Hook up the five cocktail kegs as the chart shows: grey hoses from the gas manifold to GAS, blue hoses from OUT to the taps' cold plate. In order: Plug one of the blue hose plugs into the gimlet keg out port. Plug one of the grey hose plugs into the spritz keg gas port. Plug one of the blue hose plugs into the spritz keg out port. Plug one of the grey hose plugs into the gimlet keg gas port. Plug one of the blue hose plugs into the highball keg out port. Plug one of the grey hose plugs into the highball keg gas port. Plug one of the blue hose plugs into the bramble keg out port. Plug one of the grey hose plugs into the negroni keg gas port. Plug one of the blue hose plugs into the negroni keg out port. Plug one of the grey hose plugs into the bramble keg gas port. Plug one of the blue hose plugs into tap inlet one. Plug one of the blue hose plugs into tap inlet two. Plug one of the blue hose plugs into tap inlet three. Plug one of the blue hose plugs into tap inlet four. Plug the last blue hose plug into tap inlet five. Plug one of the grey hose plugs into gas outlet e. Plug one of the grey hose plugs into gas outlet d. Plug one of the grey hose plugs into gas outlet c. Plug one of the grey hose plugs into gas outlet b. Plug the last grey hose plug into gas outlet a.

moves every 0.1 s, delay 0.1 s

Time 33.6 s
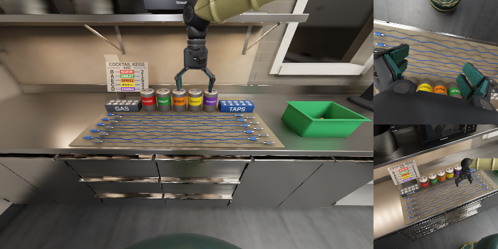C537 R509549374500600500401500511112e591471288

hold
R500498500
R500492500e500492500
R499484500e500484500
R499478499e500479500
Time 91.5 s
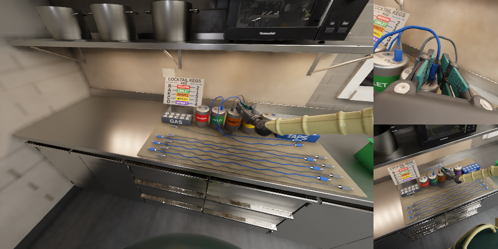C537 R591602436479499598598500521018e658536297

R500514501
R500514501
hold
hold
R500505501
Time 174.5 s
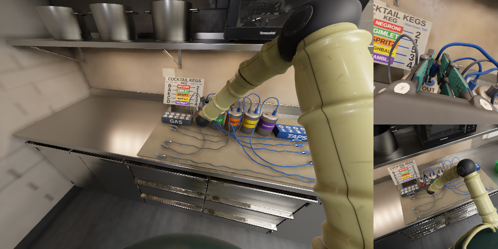C537 R535597447520500598598500480018e566502329

R499505500
R499505500e507507505
R499506499e514510506
R501508500e514511506
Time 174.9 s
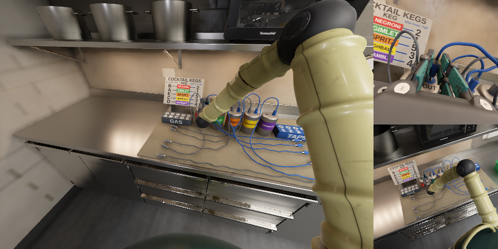C537 R535599447520500598598500480018e569505332

R500510500500499500500e508510506
R499511499
R499513500
R499513500499500500500
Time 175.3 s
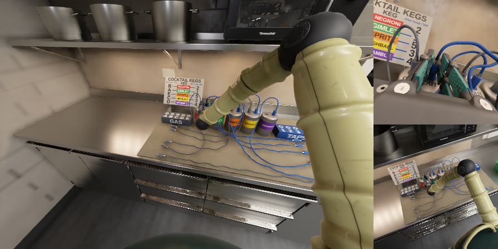C537 R535602448519498598598500481018e571509334

R500513500
hold
R500508500
hold
hold
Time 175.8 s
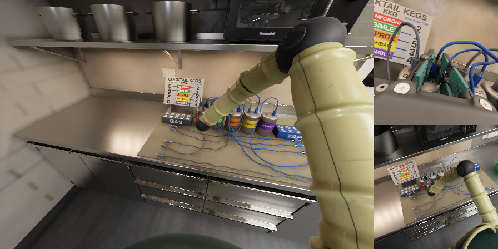C537 R535603448520498598598500480018e571510335

R501504500
R501501500
R501499500
R501498500
hold
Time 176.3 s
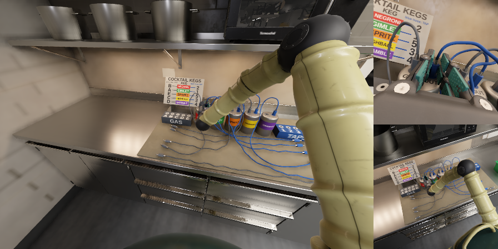C537 R535603447519499598598500481018e571509333

hold
R501498500500500500511
hold
hold
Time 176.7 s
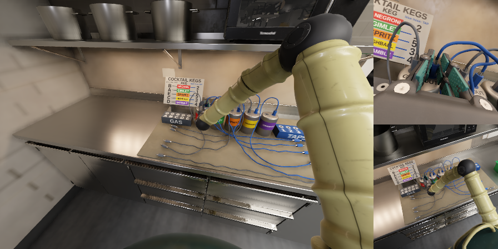C537 R535602447519500598598501481023e572508333

hold
R497497494
R495492483499500499500e497487491
R493485470498498498500e499476482
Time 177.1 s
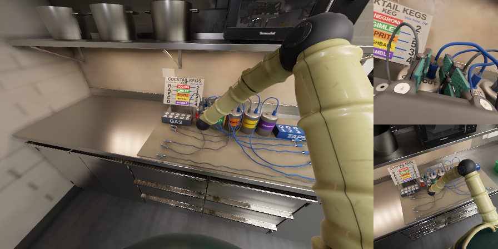C537 R534601445519500598598500481029e571506331

R492479460496496497500e504467473
R495476455494494495500e508460465
R498476452492492493500e511456459
R503482451490491491500e512457455
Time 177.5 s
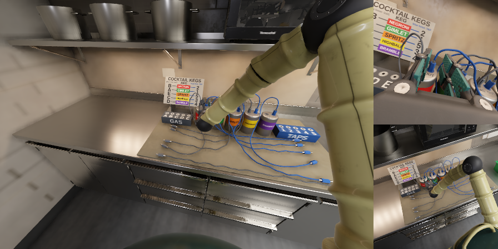C537 R532593428513506599599493488029e574490318

R509490451488491489500e511462455
R516498454487493487500e509467457
R523503457487495487500e505470459
R530506462487496487500e502474461
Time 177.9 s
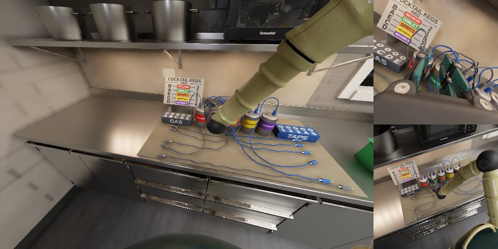C537 R538589408504521598597475502029e578475300

R536507465486498486500
R540508467485499486500
R542508469485500487500e491479464
R544507472485500487507e484480466
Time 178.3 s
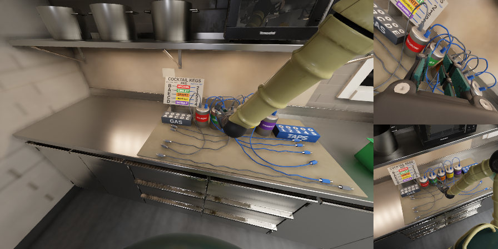C537 R553592393506539592590458511029e578466284

R546506473484501487500e479482468
R547506473483502488500e476484472
R548506475483501489500e473487477
R550506475484501490500e472491482
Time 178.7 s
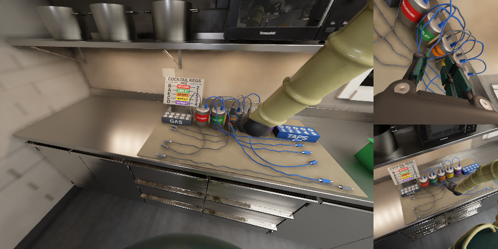C537 R573595382515556581582446522036e571460272

R551507475483501490500e473494487
R551506476483501491500e476496493
R550506477483500492500
R550507476484499493500
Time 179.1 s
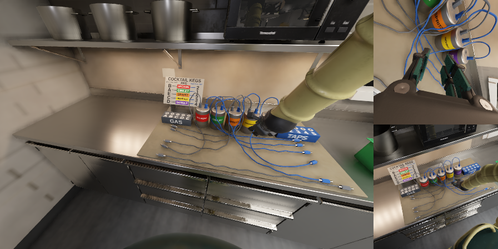C537 R595598372524571566574443535036e565457268

R551507476484499494500
R551507476484498495500
R550508476484497496500
R549510476485495497500
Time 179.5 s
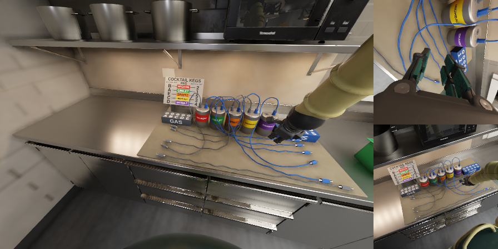C537 R616601362528582550568447550036e567458269

R550510476485494498500
R550511475486493499500
R548511475486493500500e537507501
R548512475487491501500e543508499
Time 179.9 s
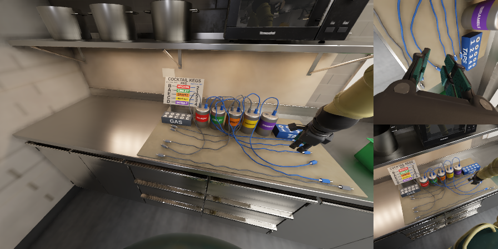C537 R638605351525590535561457567036e581460270

R548514474487490502500e546510497
R546517474488489504500e550513495
R545518474488488504500e552516493
R544520475489486504500e553519491
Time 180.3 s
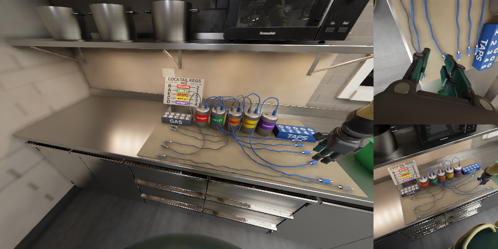C537 R658612340517596521551474582036e603466267

R543523475489486505500
R539526476490486506500
R533527480492486505500
R525528484493488504500
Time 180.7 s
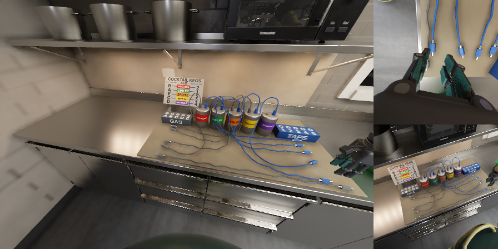C537 R675623330505600508534491594036e625476263

R517527488494491504500
R510523493496493503500
R505518497498495501500e515513504
R501511498e508508503
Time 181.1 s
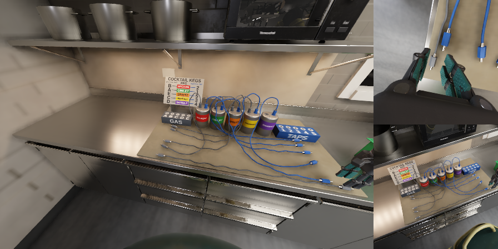C537 R683634326499600501521499598036e636484265

hold
R498499501500500500500
R498499501
hold
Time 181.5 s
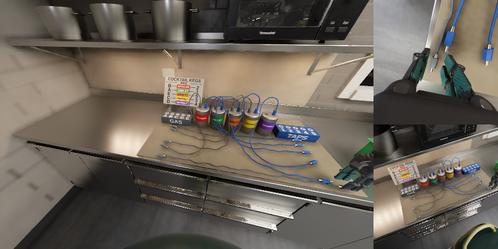C537 R683636326499600500520500598036e637485266

hold
hold
R498498500
hold
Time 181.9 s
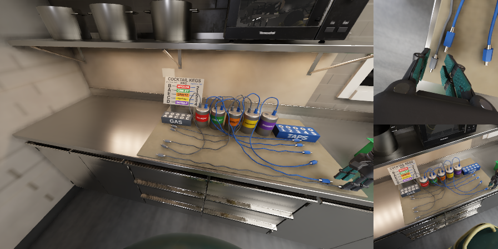C537 R683636326499600500520500598036e637485266

hold
R499500499
hold
R500500500500500500493
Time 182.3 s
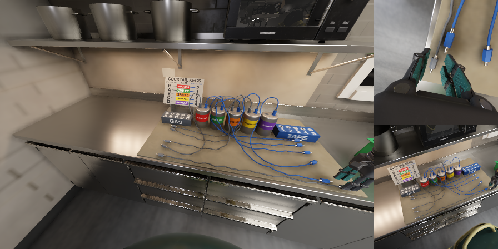C537 R682636326499600500520500598036e636485266

R503505499
R506510498
R505514499
R503514500
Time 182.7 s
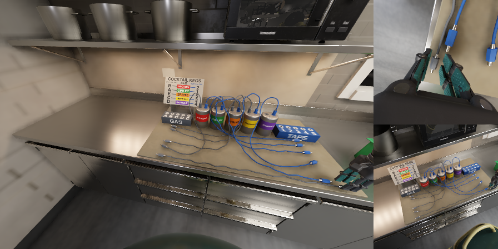C537 R684640325499600500520500598029e639487267

R500510500
R498506499
R494504500
R492503502
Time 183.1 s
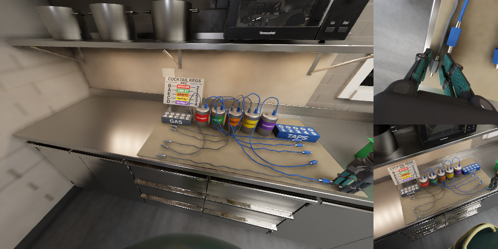C537 R684643325499600500520500598029e640489269

R494502502
hold
hold
R499499500500500500471
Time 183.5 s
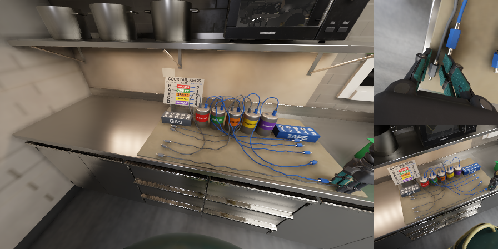C537 R682644326499600500520500598029e639489270

R499499500
hold
hold
hold
hold
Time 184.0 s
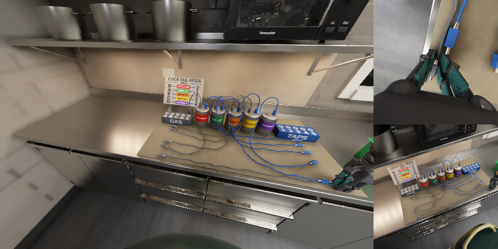C537 R682644326499600500520500598018e639489270

hold
R499487501502503499500
R497475503504506497500
R493466506507510496500e478476487
R489464509508513495500e473474487
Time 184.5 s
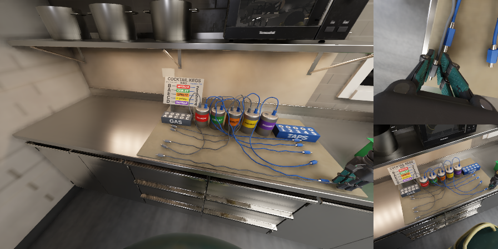C537 R681637327502600504526495596018e633482266

R487467511509514495500
R486471515510514495500
R486474516511515495500
R484476515511515495500
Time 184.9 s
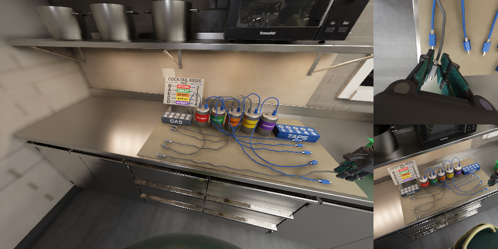C537 R676624332512598518545479587018e620473264

R483478516512514496500
R483479518512514496500
R483481519512514496500
R481482519512513497500
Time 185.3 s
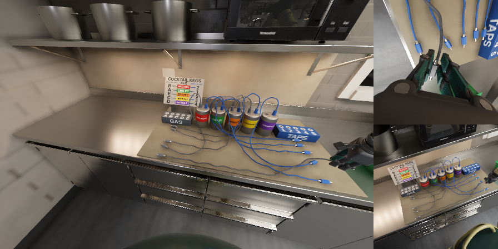C537 R670614340523592531560462570018e606466266

R481482519513513497500
R481483518513513497500
R481484519513513498500
R480484521514512498500
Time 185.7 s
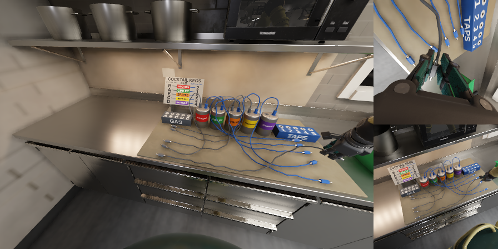C537 R661607348534584542570448548018e594463268

R479484521515511498500
R479484521516511499500
R478485521516510500500e488497500
R478485523517508501500e493498499
